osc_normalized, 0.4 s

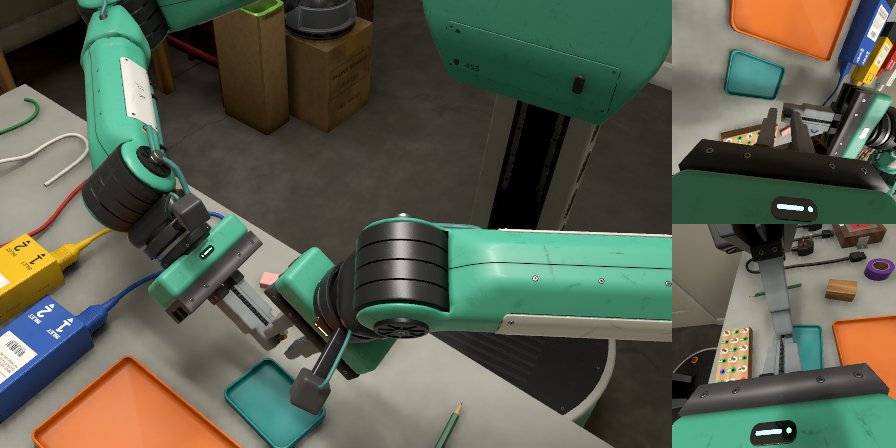R 629 -84 885, 3 82 -57, 100 -4 0, 4. L 634 -59 904, -3 -57 -82, -4 -82 57, 20. Camera 947 183 1457, -61 -36 -71, -52 86 1

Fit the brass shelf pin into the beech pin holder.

[-0.001, -0.002, -0.001, 0.000, 0.000, 0.000, 1.00, 0.002, -0.011, -0.011, 0.000, 0.000, 0.000, 0.64]
